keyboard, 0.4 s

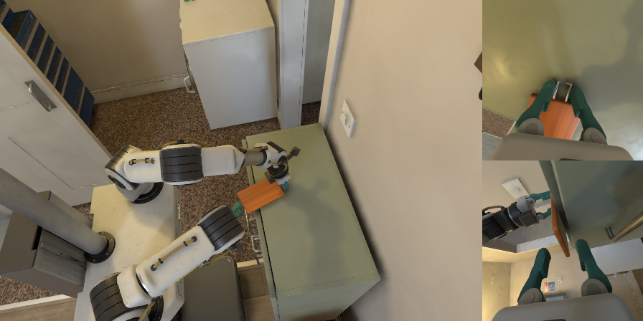R -124 946 429, 65 0 76, 0 100 0, 40. L 33 935 522, 15 99 8, 46 0 -89, 23. Camera 950, -10 83 55, 99 12 0

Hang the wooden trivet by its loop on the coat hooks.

R> d20 w22 L> a9 r51 w13 i1 l1 z49
